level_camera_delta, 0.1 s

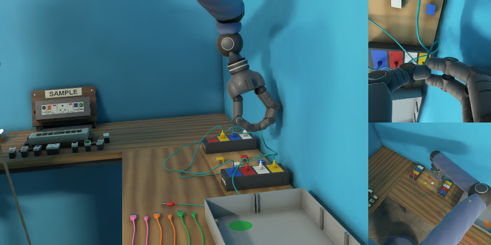R 203 383 1404, 30 94 -15, 93 -26 25, 0, tips 0 -9 160, 15 4 161, -15 4 160. Base. Camera 537, -2 24 97, 100 6 0

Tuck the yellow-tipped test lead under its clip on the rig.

R499506502501500501500t500504497i500496497m500497498 B500500500
